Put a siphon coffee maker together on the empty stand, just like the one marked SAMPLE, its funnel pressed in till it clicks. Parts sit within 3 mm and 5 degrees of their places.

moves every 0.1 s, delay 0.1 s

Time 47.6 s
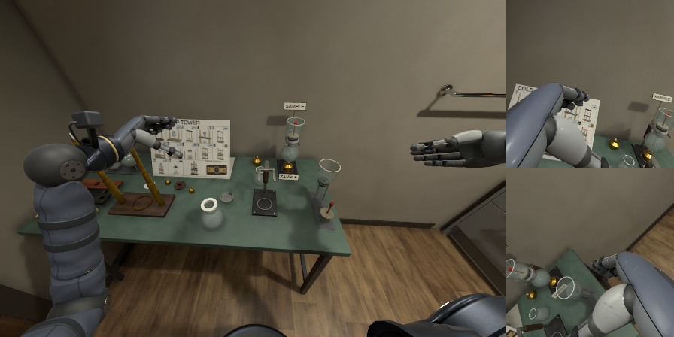C541 R602558339429550549569542559096t515488623i521606624m504606625r487607622l472604602e628588252 L446557351570552548534536413096t515512623i521394624m504394625r487393622l472396602e410612269 E487541

hold
B500500497
B501500489
B501500477
R501500500 B502500465
R502500499 L502500500 B502500455
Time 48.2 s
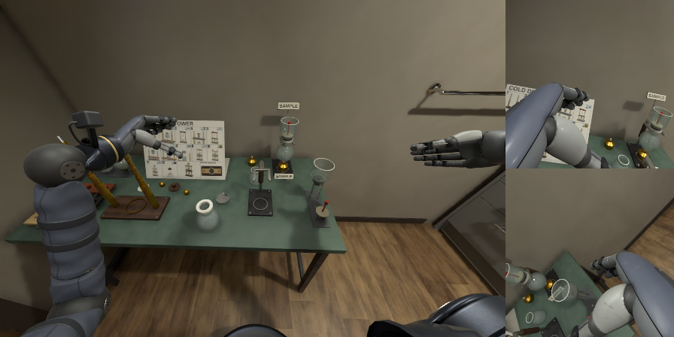C541 R602558339429550549569542559096t515488623i521606624m504606625r487607622l472604602e628588252 L446557351571552548534536413096t515512623i521394624m504394625r487393622l472396602e410612269 E487541

B503500446
R501500499 B504500438
L501499500 B504500431
B504500426
R501500499 B504500423
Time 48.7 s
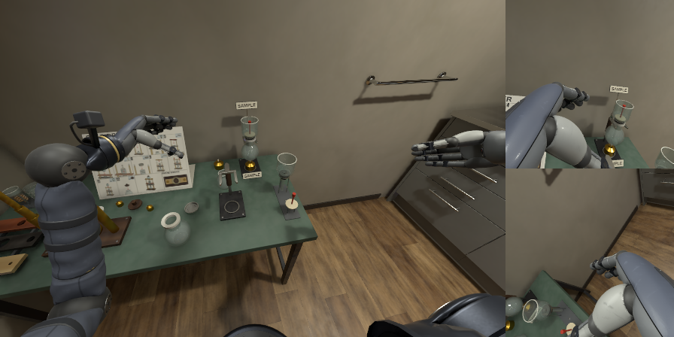C541 R602558338429550548569542559096t515488623i521606624m504606625r487607622l472604602e628588251 L447557351570552548534536413096t515512623i521394624m504394625r487393622l472396602e410612270 E487541

B504500422
L500500500 B504500422
B504500423
B504500427
B504500433
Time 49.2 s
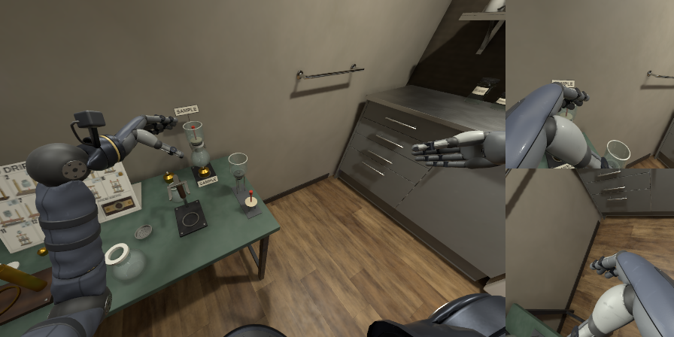C541 R602558338429550549569542559096t515488623i521606624m504606625r487607622l472604602e627588255 L447557351570552548534536413096t515512623i521394624m504394625r487393622l472396602e409612267 E487541

B504500440
B503500448
L498500499 B502500457
R498500500 B502500468
B502500479
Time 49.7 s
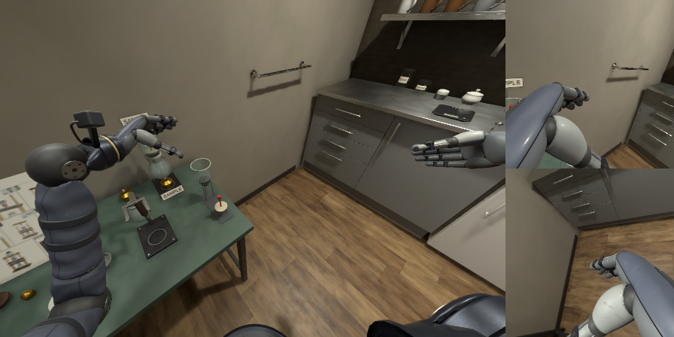C541 R602558338428550549569542559096t515488623i521606624m504606625r487607622l472604602e627588253 L447557351570552548534536413096t515512623i521394624m504394625r487393622l472396602e409612268 E487541

B501500490
R498499501 L498500500
hold
hold
hold
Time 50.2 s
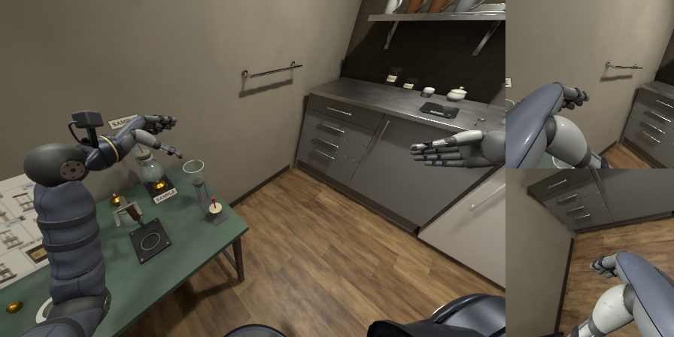C541 R602558339429550549569542559096t515488623i521606624m504606625r487607622l472604602e628588252 L446557351570552548534536413096t515512623i521394624m504394625r487393622l472396602e410612270 E487541

hold
E505500
E525502
E556504
E591507
E618509
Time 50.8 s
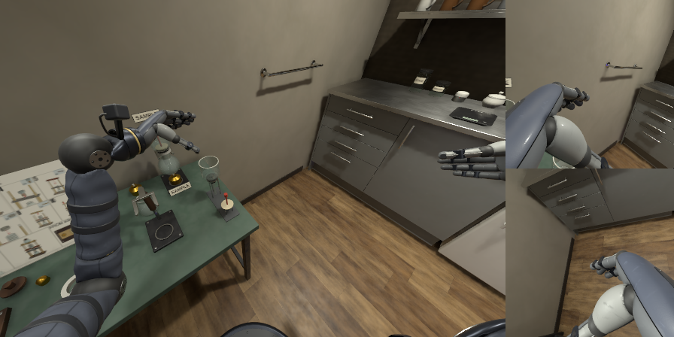C542 R621558317439550561579542544096t515488623i521606624m504606625r487607622l472604602e630588227 L471557359578552534516536408096t515512623i521394624m504394625r487393622l472396602e419612286 E498541

E631510
E629510
E611508
E579506
hold
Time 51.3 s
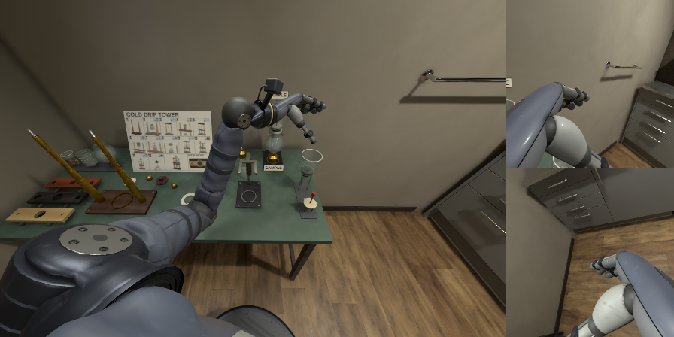C545 R649557228487550585590542489096t515488623i521606624m504606625r487607622l472604602e603587150 L553556351583552481459536416096t515512623i521394624m504394625r487393622l472396602e468611323 E534544

hold
hold
hold
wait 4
Li498500500m500512501r500507501l500501500
Li496500500m500543488r500533498l502518507
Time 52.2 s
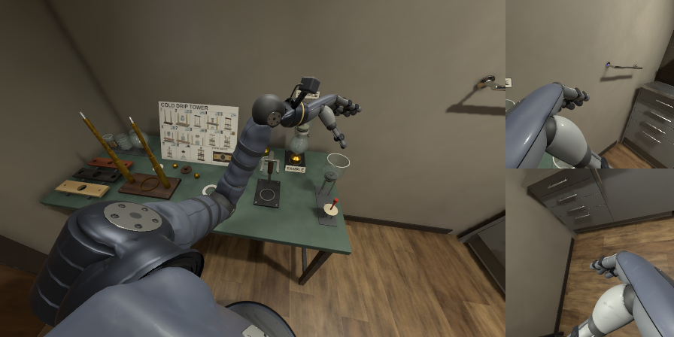C545 R649557218493550586589542483096t515488623i521606624m504606625r487607622l472604602e597587144 L561555347582552476453536419096t515512623i521394624m504394625r487393622l472396602e474611325 E538544

Li495500500m501559464r502562474l505549500
Lm502545454r502556453l507563475
Li498500500m502521464r503533451l505546453
Lm501505484r502508471l503518460
Lm501502493l500501479
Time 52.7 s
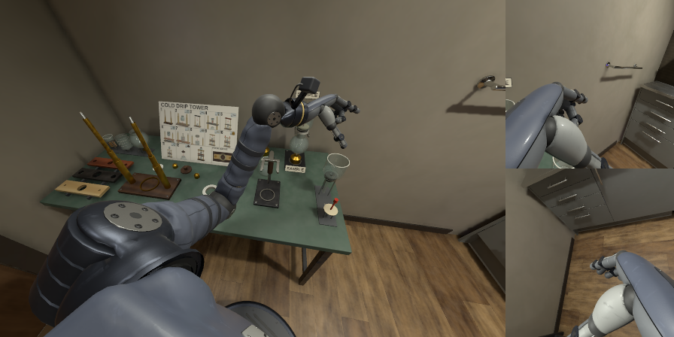C545 R649557218493550586589542483096t515488623i521606624m504606625r487607622l472604602e597587144 L561555347582552476453536419072t515512623i516396624m506454582r490459580l478461582e474611325 E538544

Lm500501495l501500496
L498502502500499500500t500498501i500502501r500499496l501499496
L496507507499498501500t500489503i500510503m500500497r500499496
L492514515498495501500t500495501i499504501m500499500l500499498
L487522524498492502500t500488503i500511503m500500499r500500498l500500499
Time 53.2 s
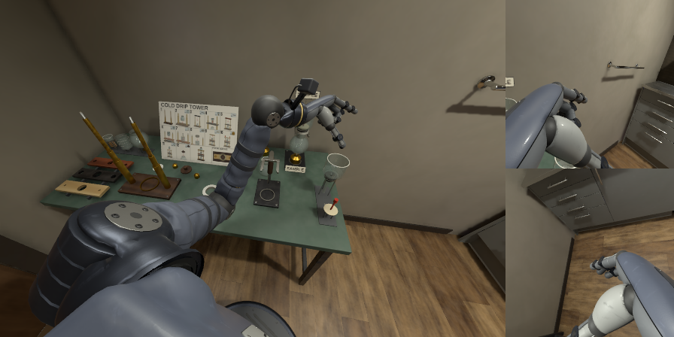C545 R649557218493550586589542483096t515488623i521606624m504606625r487607622l472604602e597587144 L559557349582552477455535418064t515507625i516400626m506457573r490460567l479461560e472612324 E538544

L483528530497489503500t500501499i500499499m500500501r499500500
L481531535496487503500t500494501i500503501r500500499
L481531537496486504500t500485502i500513502m500500498r500500497l500499498
L481531538496486504500t500499499i500497498m500500501r500500501l500500501
L481530538495486504500i500500498m500500501r500500501l500500501
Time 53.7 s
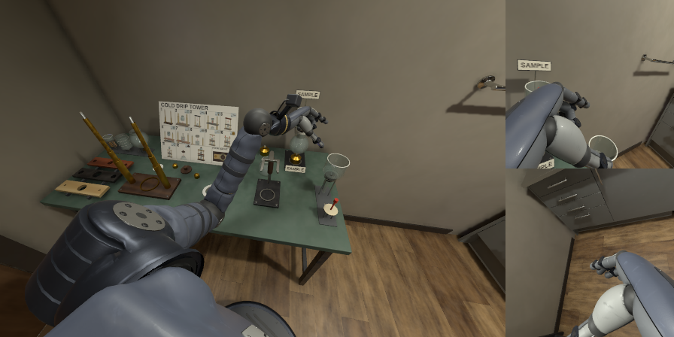C545 R649557218493550586589542483096t515488623i521606624m504606625r487607622l472604602e597587144 L551571365583555490471528409051t515499626i515408627m506456574r490460565l479461559e465617320 E538544

L481529539495485504500i500491497
L481529539495485504500t500501499i500500499
L482528537495485504500t500497500i500503500
L484524532496487504500t500490501i500511501m500500499r500500499l500500499
L488517525497490503500t500498500i500502500r499500500l501500500
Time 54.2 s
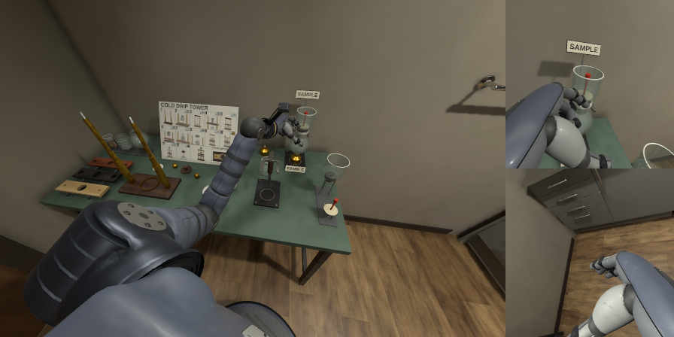C545 R649557218493550586589542483096t515488623i521606624m504606625r487607622l472604602e597587144 L541588387579561506495517402052t515499625i515408626m506456575r490460566l479461560e461619318 E538544

L491513520497492502500t500491500i500509500r500500499l500500499
L492513518497493502500t500502499i500496499r500500501l500500501
L490515522497491503500m500500501
L486520529496489504500
L483525535495487504500
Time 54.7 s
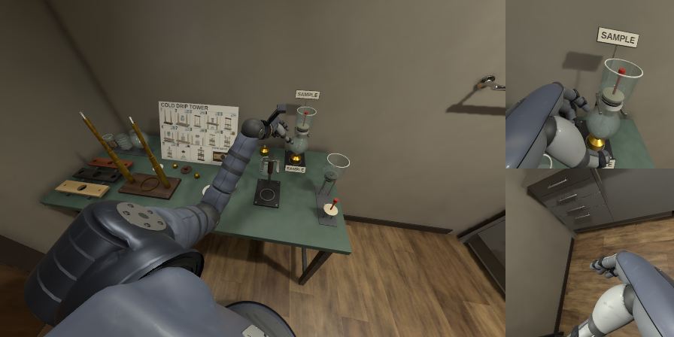C545 R649557218493550586589542483096t515488623i521606624m504606625r487607622l472604602e597587144 L535597400574566515510511401045t516494624i515412625m506456574r490460566l478461560e462618318 E538544

L480529538496486504500
L479529538496486503500
L479530537496487503500
L479531537496488503500
L478532536496489503500
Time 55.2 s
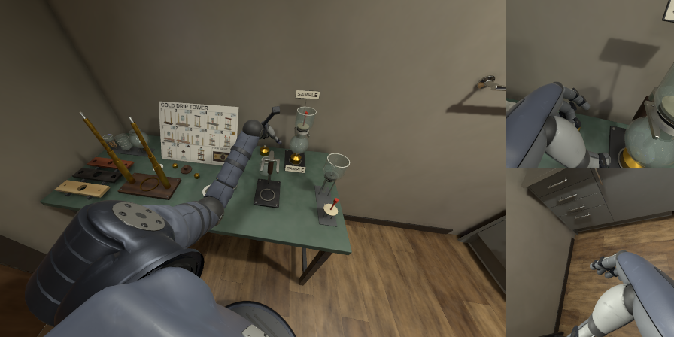C545 R649557218493550586589542483096t515488623i521606624m504606625r487607622l472604602e597587144 L524612420565572526533504406048t516496624i515410625m506456575r490460567l478461560e465616322 E538544

L477531534497491503500
L478530530498493502500
L482525523498495501500
L487518515499497501500
L492510509500498501500
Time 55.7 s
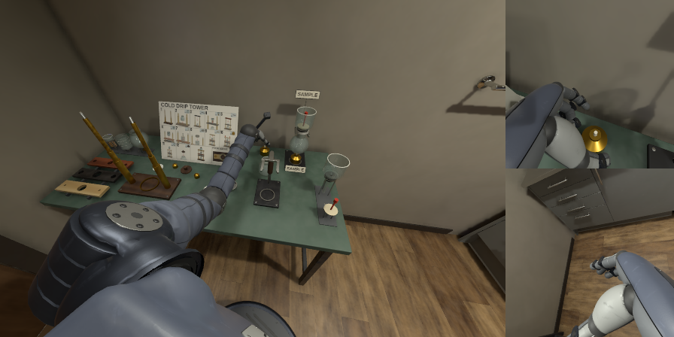C545 R649557218493550586589542483096t515488623i521606624m504606625r487607622l472604602e597587144 L513629437557576530546500411048t516496624i515410625m506456575r490460567l478461560e467610327 E538544

hold
L499500501
hold
hold
L501505500
L503512501
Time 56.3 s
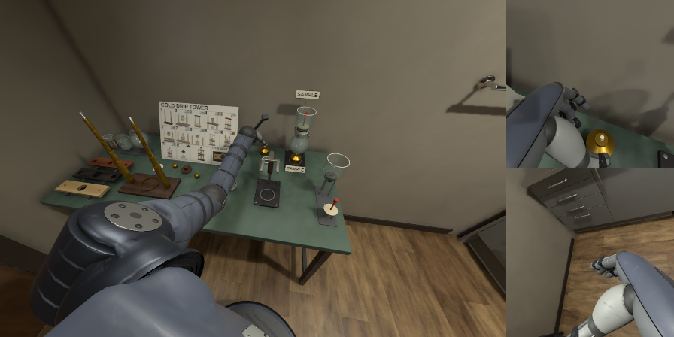C545 R649557218493550586589542483096t515488623i521606624m504606625r487607622l472604602e597587144 L510631439556577531548500412048t516496624i515410625m506456575r490460567l478461560e467609328 E538544

L505520502
L507525502
L507528502
L506527502
L504520502
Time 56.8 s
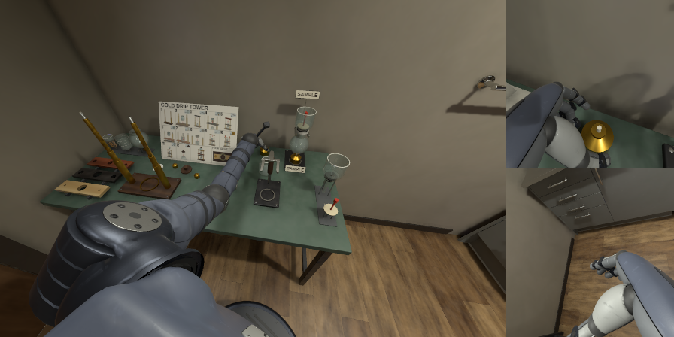C545 R649557218493550586589542483096t515488623i521606624m504606625r487607622l472604602e597587144 L513644440556577531548500412048t516496624i515410625m506456575r490460567l478461560e470608328 E538544

L503513501
hold
L500502500
L500500500
Lt500495500i500505500
Lt500494500i500506500
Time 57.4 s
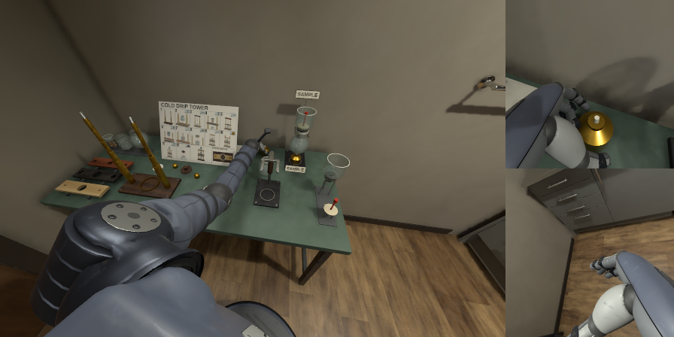C545 R649557218493550586589542483096t515488623i521606624m504606625r487607622l472604602e597587144 L515649441556577531548500412048t516496624i515410625m506456575r490460567l478461560e471608329 E538544

Li500506500
Lt500495500i500506500
Lt499495500i499506500
Li500505500
Lt500497500i500505500
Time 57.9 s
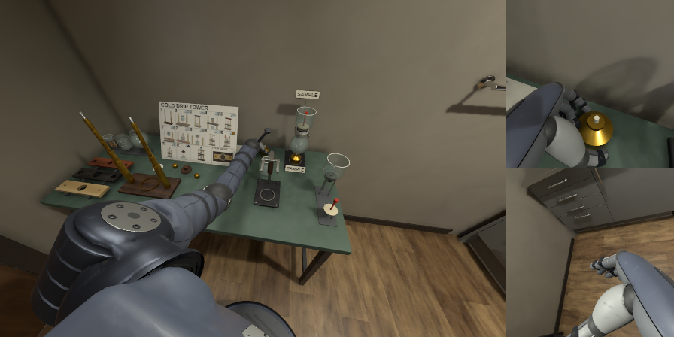C545 R649557218493550586589542483096t515488623i521606624m504606625r487607622l472604602e597587144 L515649441556577531548500412036t515489624i515419625m506456575r490460567l478461560e471608329 E538544

Lt500501500i500501500
Lt501493500i501509500m500500498r500500498l501500499
Lt501484498i502516498m500500497r500500497l501500497
Lt501477496i502521496
Lm500500497r500500497l501500497
Lt501477496i502522495m500500497r500500497l501500497
Lm500500497r500500497
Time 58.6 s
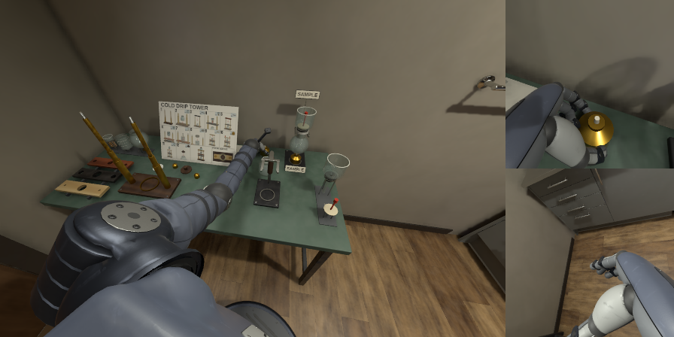C545 R649557218493550586589542483096t515488623i521606624m504606625r487607622l472604602e597587144 L515649441556577531548500412031t515486624i515422625m506456571r490460563l479461557e471608329 E538544

Lm500500497r500500497l500500498
L500498500t502477496m500500497r500500497l500500498
L500492500
L500482500m500500497r500499497l500499498
L500470495e492504498
L500460489m500500497
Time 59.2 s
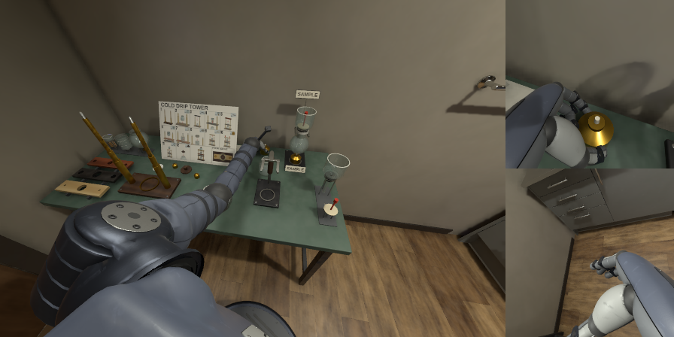C545 R649557218493550586589542483096t515488623i521606624m504606625r487607622l472604602e597587144 L515644441556577531548500412032t515486624i515422625m506456566r491460558l479460553e470609328 E538544

L501456479500501500500
L501456471m500499498r499499499l500499499
L500460464500502500500
L498463461500503500500
L494472457500504500500r500498499l500499499
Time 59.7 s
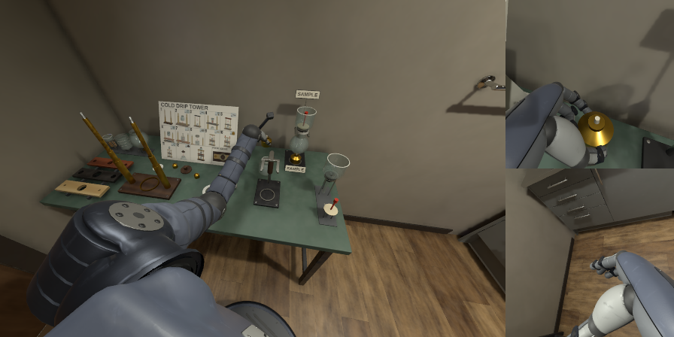C545 R649557218493550586589542483096t515488623i521606624m504606625r487607622l472604602e597587144 L515621426557577530546501411032t515486624i515422625m506455563r490459556l478459551e465616321 E538544

L490482453499504499500
L486493451499505499500e476518475
L485501453499506500500e472517473
L485506462500505500500
L488507472500504500500
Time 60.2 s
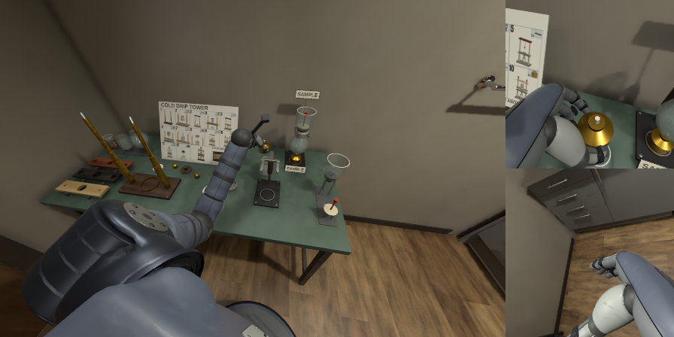C545 R649557218493550586589542483096t515488623i521606624m504606625r487607622l472604602e597587144 L509615401559577525539500408032t515486624i515422625m506455563r490457556l478458550e453625308 E538544

L491508478499504500500
L491509479499504500500
L489513471500505500500
L487517463500506500500
L488522458500509500500
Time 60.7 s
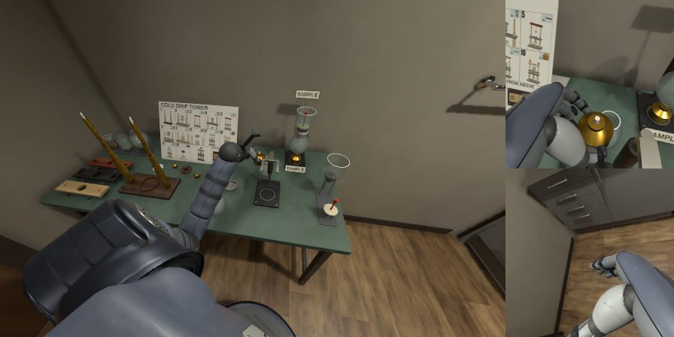C545 R649557218493550586589542483096t515488623i521606624m504606625r487607622l472604602e597587144 L504620389561577521533500405032t515486624i515422625m506455563r490457556l478458550e446629298 E538544

L492526457500511500500
L498528461499512500500
L503527468499512500500
L505522478500509500500
L505515487500506499500
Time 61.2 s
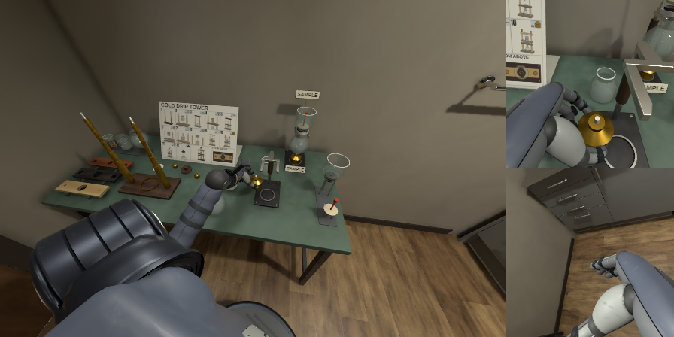C545 R649557218493550586589542483096t515488623i521606624m504606625r487607622l472604602e597587144 L501635366563577508512500401032t515486624i515422625m506455563r490457556l478458550e431630276 E538544

L503507494
L500502499500501500500
hold
hold
L507501501
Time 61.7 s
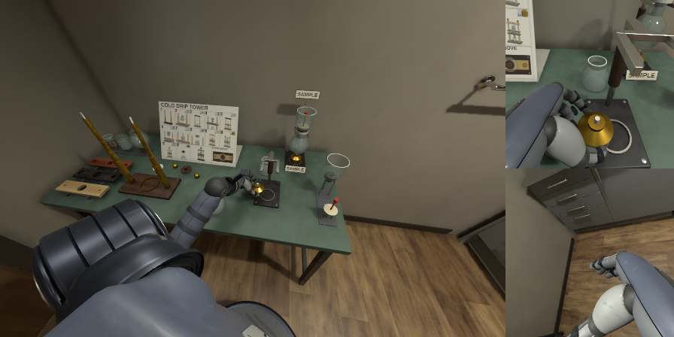C545 R649557218493550586589542483096t515488623i521606624m504606625r487607622l472604602e597587144 L502638364564576506508500400032t515486624i515422625m506455563r490457556l478458550e429630275 E538544

L516503502
L523506503499500500500
L525508503
L518511502
L509512500
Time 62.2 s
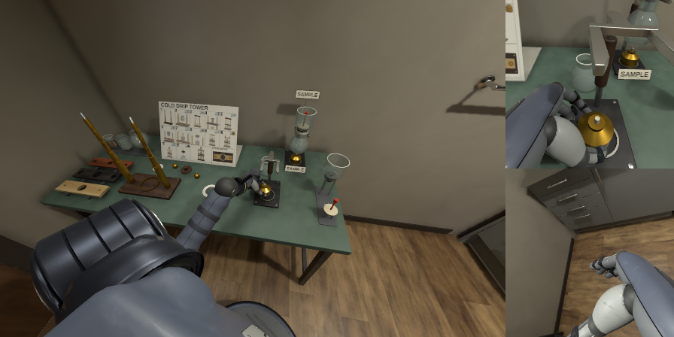C545 R649557218493550586589542483096t515488623i521606624m504606625r487607622l472604602e597587144 L511640365564577505508499400032t515486624i515422625m506455563r490457556l478458550e437632277 E538544

L503511500e499500498
L501510500t503477496
L500505500
hold
hold
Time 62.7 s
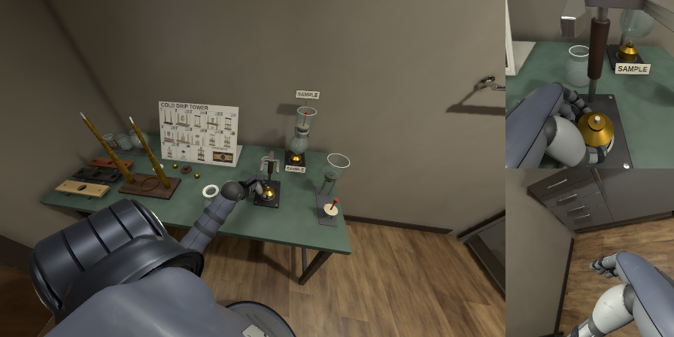C545 R649557218493550586589542483096t515488623i521606624m504606625r487607622l472604602e597587144 L514646365564576505508499400032t516486624i515423625m506455563r490457556l478458550e438632276 E538544

L499501500t501488499i501511499
Lt499500500i500501500
Lt500501500i500498500
Lt500502500i500497500
L500500500t500503500i500497500
Lt500507500i500492500m500501503r500501502l500501501
Lm500501507r500503503l501502505
Lt500504500m500502507r500502506l500502504
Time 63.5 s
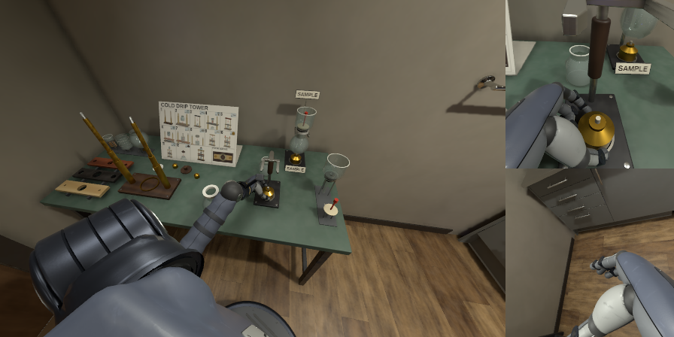C545 R649557218493550586589542483096t515488623i521606624m504606625r487607622l472604602e597587144 L513646365564576505508499400039t516491625i515417625m506455563r490457556l478458551e438632276 E538544

Lt499501500i500498500m500501507r500501504l501502506
Lm500500505r500500503
L497498500t500502500i500497500m500499504r500500502l501501504
L492495499t500502500r500500502
L484491499r500500502
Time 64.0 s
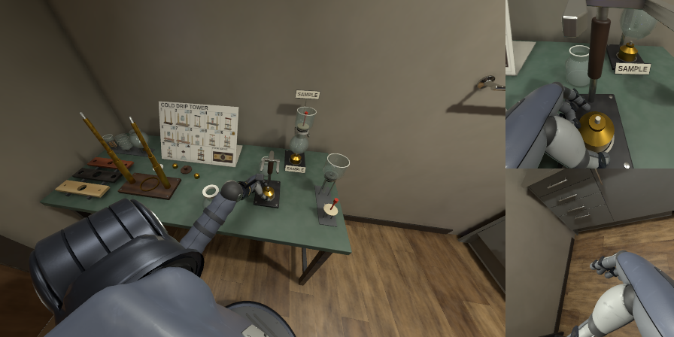C545 R649557218493550586589542483096t515488623i521606624m504606625r487607622l472604602e597587144 L513645365564576505508499400047t515496625i515411625m506457573r490460562l479461558e437632276 E538544

L476486498r500500502
L472484498r500500502
L472483497r500500502
L476486498
L484490499
